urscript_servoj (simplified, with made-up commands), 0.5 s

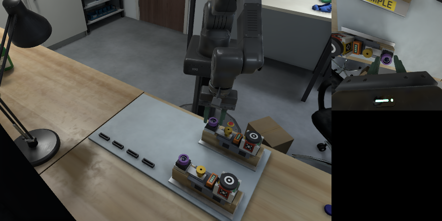R joints -12 46 86 0 48 12, 573 38 864, 0 0 -100, 0 -100 0, 40. Torso joints 453. Base. Camera 1187 1 1425, -73 -15 -66, -22 98 2
servoj([-0.2025, 0.8062, 1.5014, -0.0055, 0.8349, 0.2035])
rq_move(163)
set_torso([0.453])
set_base([0.000, 0.000, 0.0000])

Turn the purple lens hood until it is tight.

servoj([-0.2013, 0.8064, 1.5011, -0.0041, 0.8325, -0.9354])
set_base([0.000, 0.000, 0.0001])
